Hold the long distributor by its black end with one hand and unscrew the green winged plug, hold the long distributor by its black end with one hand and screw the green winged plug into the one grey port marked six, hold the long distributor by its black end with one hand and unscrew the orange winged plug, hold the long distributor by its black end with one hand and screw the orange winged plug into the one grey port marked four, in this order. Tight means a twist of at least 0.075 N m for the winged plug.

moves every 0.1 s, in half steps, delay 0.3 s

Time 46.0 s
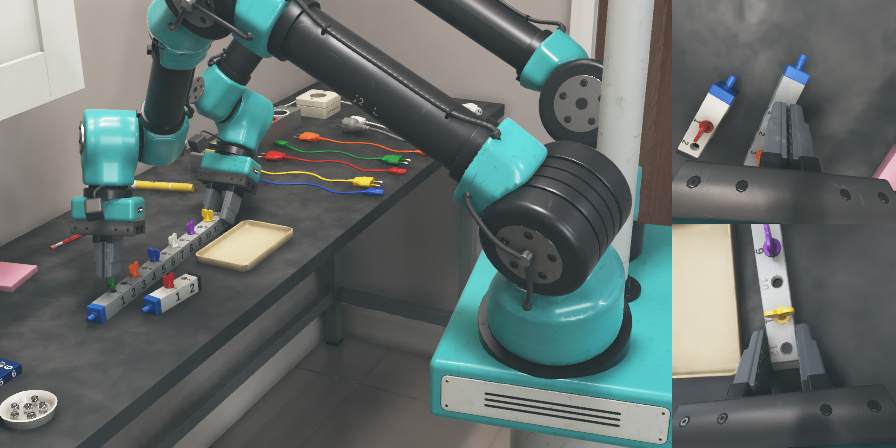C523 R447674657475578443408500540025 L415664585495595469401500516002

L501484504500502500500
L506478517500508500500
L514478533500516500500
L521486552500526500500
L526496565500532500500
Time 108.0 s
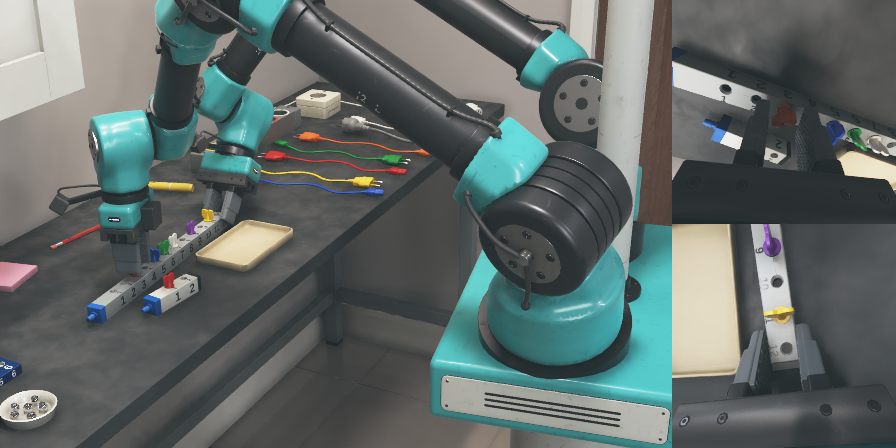C523 R447674657475578443408500540025 L421668600500600500530500596027

L500500500499558498500
L500500500499530498500
L500500500500508500500
hold
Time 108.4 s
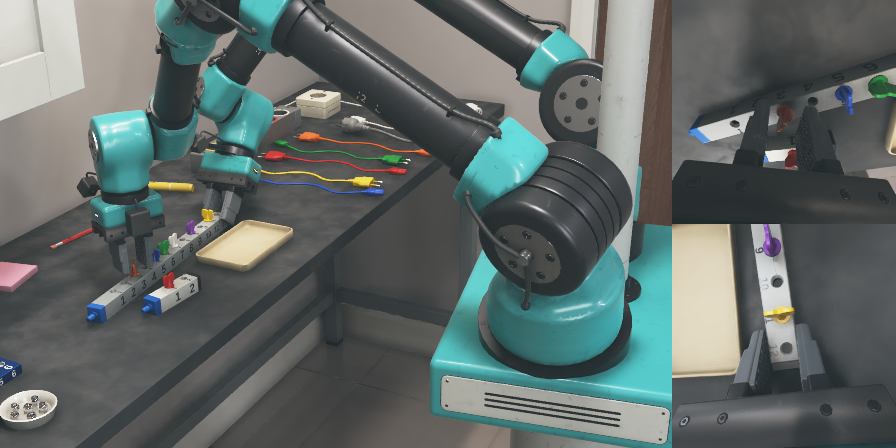C523 R447674657475578443408500540025 L421668600500600500585500553027

L500500500500500500472
hold
hold
hold
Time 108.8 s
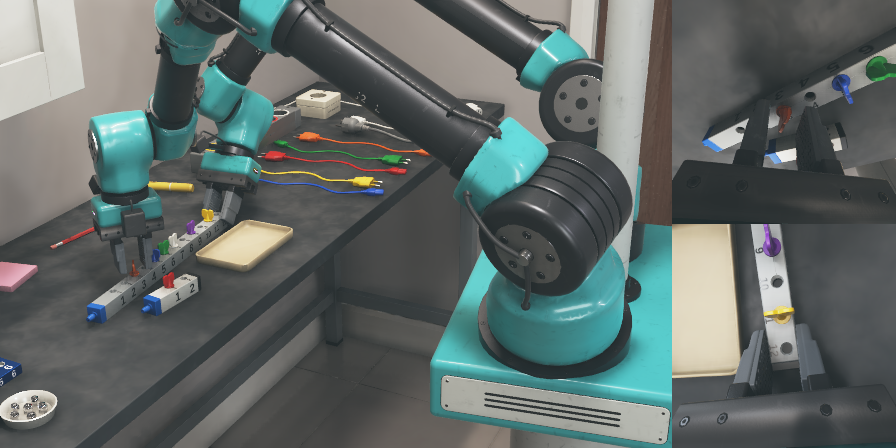C523 R447674657475578443408500540025 L421668600500600500591500541027

hold
hold
hold
hold
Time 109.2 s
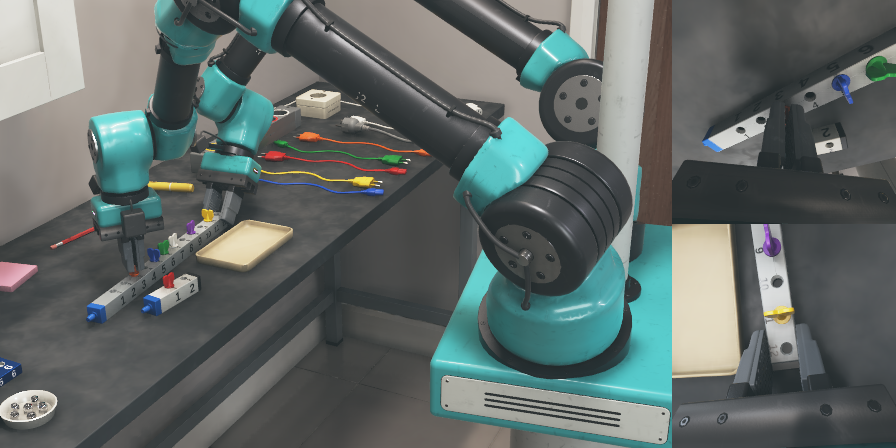C523 R447674657475578443408500540025 L421668600500600500591500541003

L500500500500468500500
L500500500500434500500
L500500500501412502500
L500500500501400502500
L500500500500394500500
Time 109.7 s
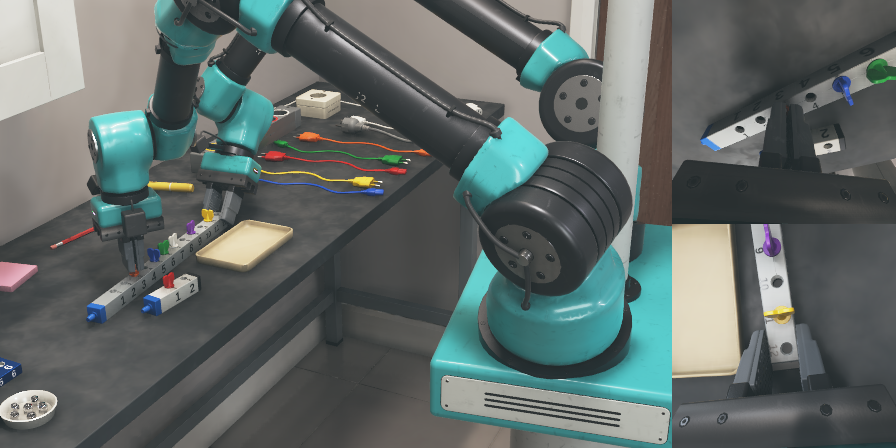C523 R447674657475578443408500540025 L421668600500600500587500549002

L500500500500394500500
L500500500500396500500
L500500500500394500500
L500500500500392500500
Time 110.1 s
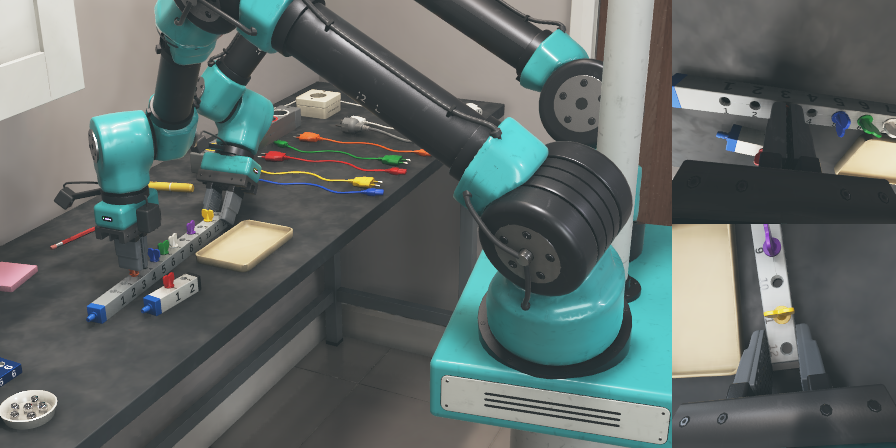C523 R447674657475578443408500540025 L421668600500600500533500594002

L500500500501396502500
L500500500501394502500
L500500500500396500500
L499500498500400500500
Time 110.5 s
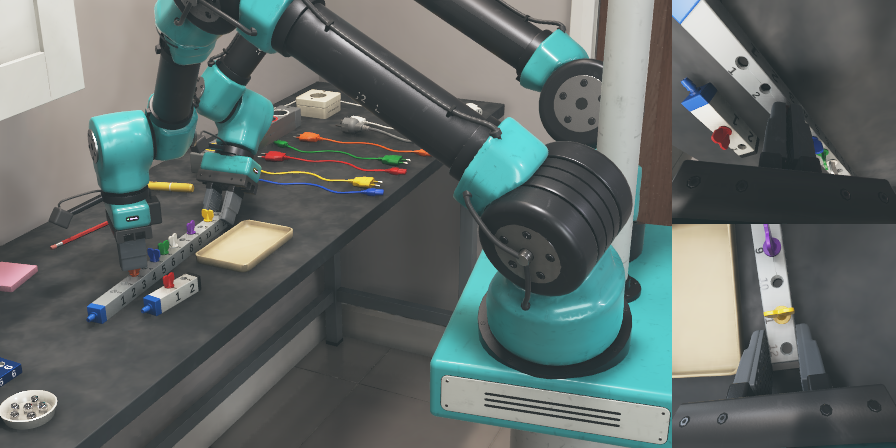C523 R447674657475578443408500540025 L421668600500600500456500590002

L499500498500412500500
L500496500500438500500
L500490500500470500500
L500490500
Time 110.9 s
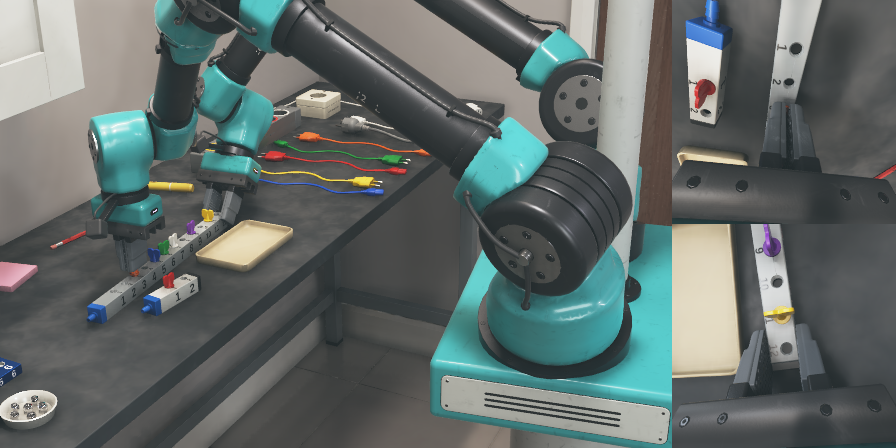C523 R447674657475578443408500540025 L421668600500600500406500534002

hold
hold
L502498506
L504496511
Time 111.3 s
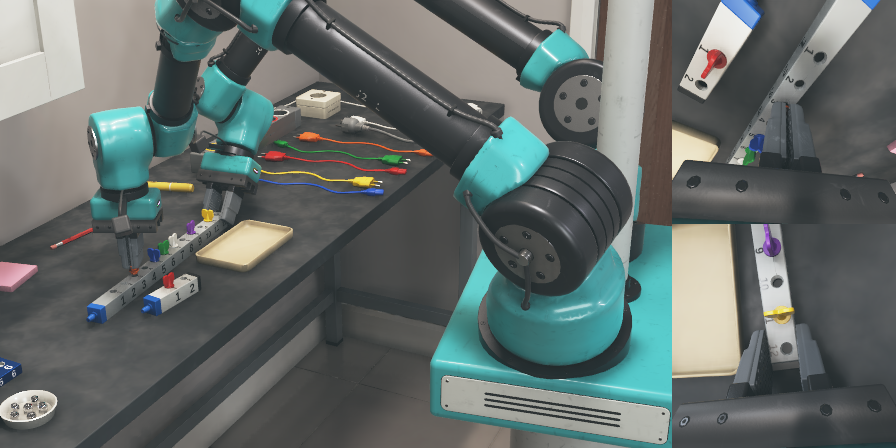C523 R447674657475578443408500540025 L421667600500600501400500505002

L510496522
L512498527498500501500
L512500526
L506500517
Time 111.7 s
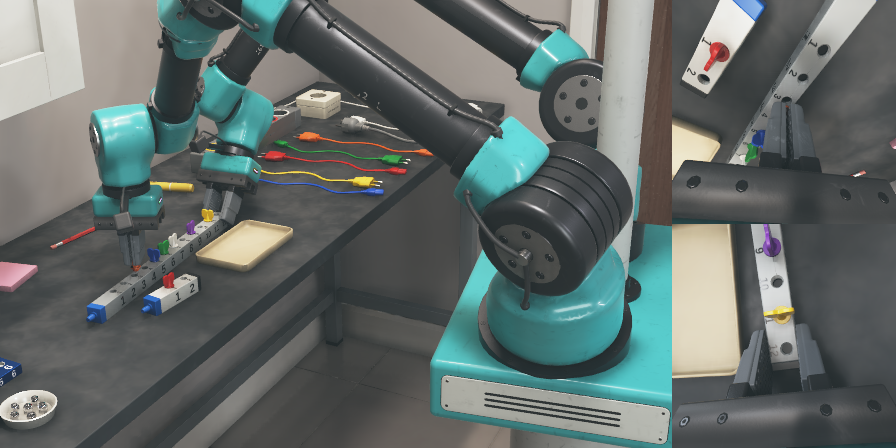C523 R447674657475578443408500540025 L422666602500600500400500506002

L503500508
L501500504
hold
hold
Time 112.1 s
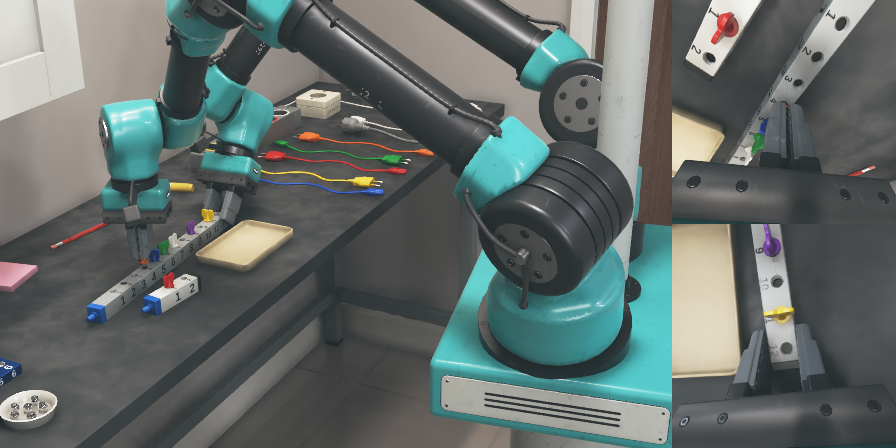C523 R447674657475578443408500540025 L424666606500600500400500506002

hold
L500504500
L500510500
L500512500
L500510500
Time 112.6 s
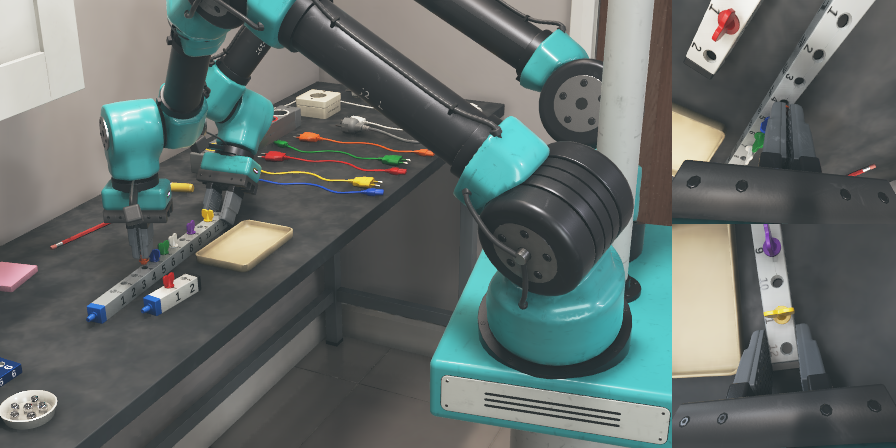C523 R447674657475578443408500540025 L424666607500600500400500506002

L500508500
L500506500
hold
hold
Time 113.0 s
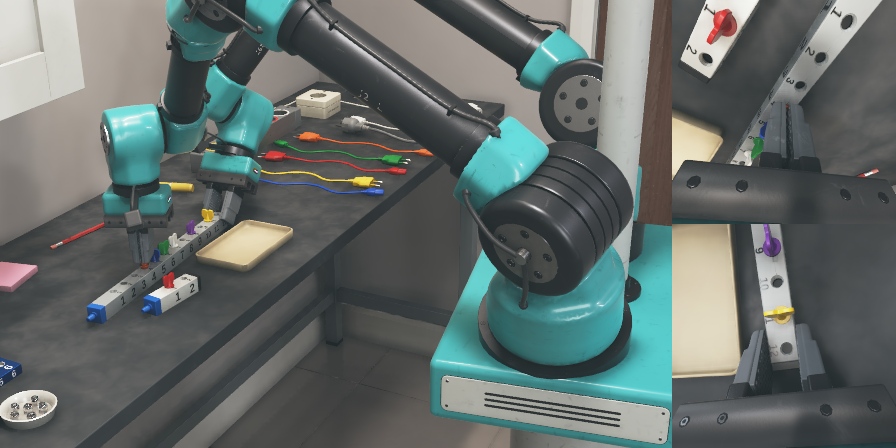C523 R447674657475578443408500540025 L424668607500600500400500506002

L500504500500532500500
L500502500500566500500
L500502500500586500500
L500502500499598498500
L500502500499606498500
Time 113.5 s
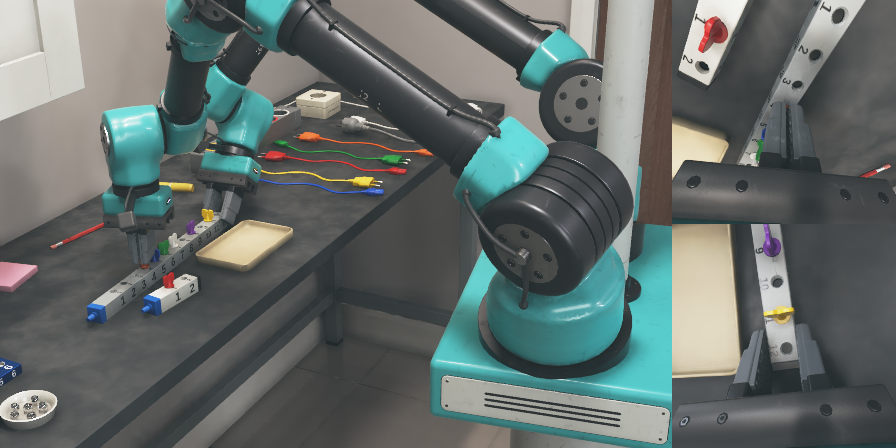C523 R447674657475578443408500540025 L424668607500600500402500522002

L500502500500608500500
L500502500500608500500
L500502500500606500500
L500502500500606500500
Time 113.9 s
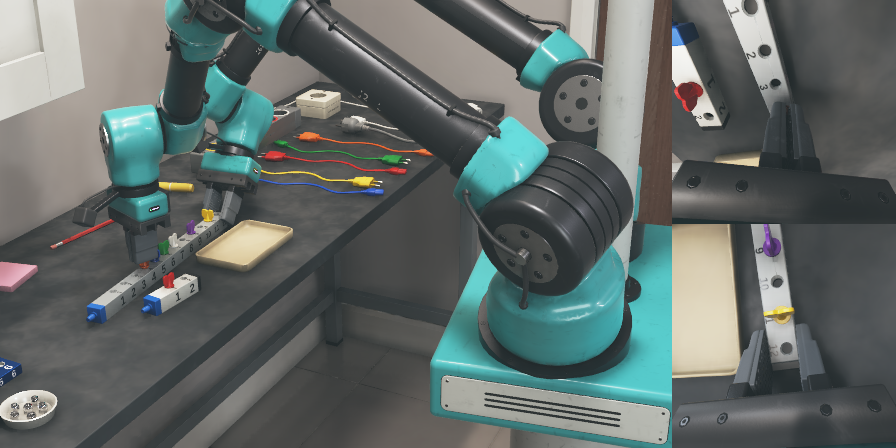C523 R447674657475578443408500540025 L424668607500600500443500582002

L500502500500604500500
L500502500500606500500
L500502500500606500500
L500502500500606500500
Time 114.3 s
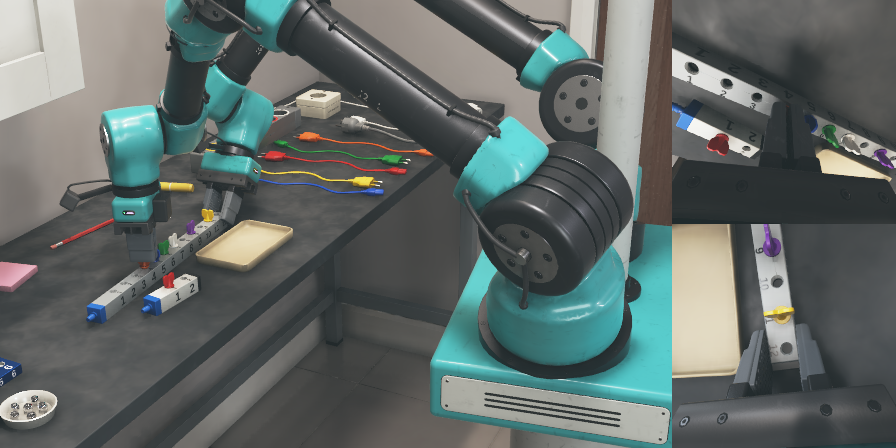C523 R447674657475578443408500540025 L424668607500600500518500598002

L501502502500606500500
L501502502500604500500
L501502502500606500500
L500502500500606500500
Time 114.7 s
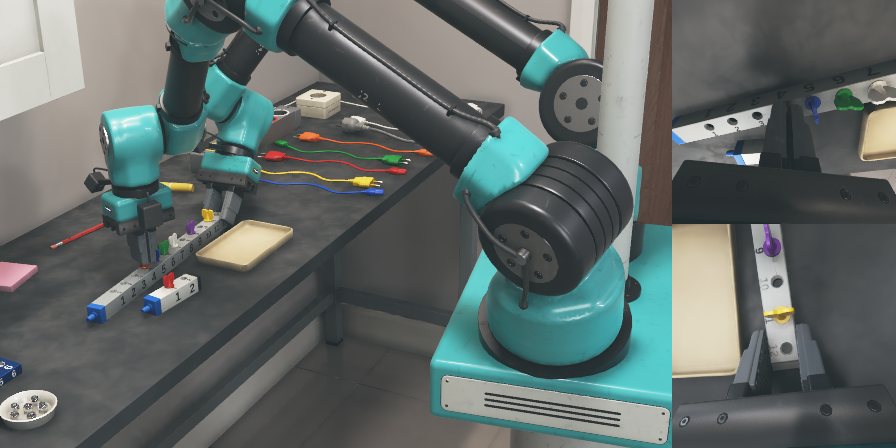C523 R447674657475578443408500540025 L424668607500600500584500555002

L501502502500604500500
L501502502500606500500
L501502502500608500500
L500502500500604500500
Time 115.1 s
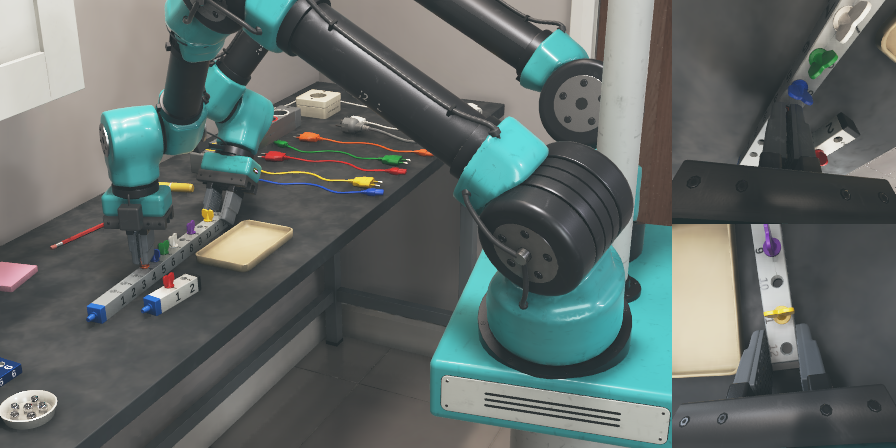C523 R447674657475578443408500540025 L424668607500600500598500480002

L500502500500606500500
L502502499500606500500
L502502499500604500500
L500502500500606500500
